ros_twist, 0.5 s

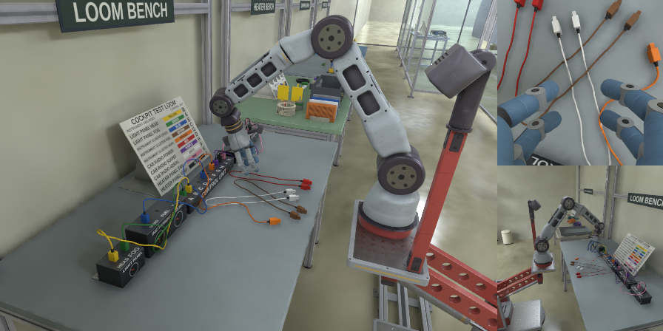R 747 -29 147, -35 -21 -91, -31 94 -10, 42, tips 18 -29 147, 18 29 147, -18 29 147, -18 -29 147. Base. Camera 420 1015 679, 28 -86 -44, -94 -33 4

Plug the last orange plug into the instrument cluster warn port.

twist: {linear: {x: -0.114, y: 0.118, z: -0.052}, angular: {x: -0.17, y: 0.63, z: 0.24}}
gripper: {position: 0.042}
thumb: {thumb_x: 0.000, thumb_y: 0.000, thumb_z: 0.000}
index: {index_x: 0.000, index_y: 0.000, index_z: 0.000}
middle: {middle_x: 0.000, middle_y: 0.000, middle_z: 0.000}
ring: {ring_x: 0.000, ring_y: 0.000, ring_z: 0.000}
cmd_vel: {linear: {x: 0.000, y: 0.000}, angular: {z: 0.000}}
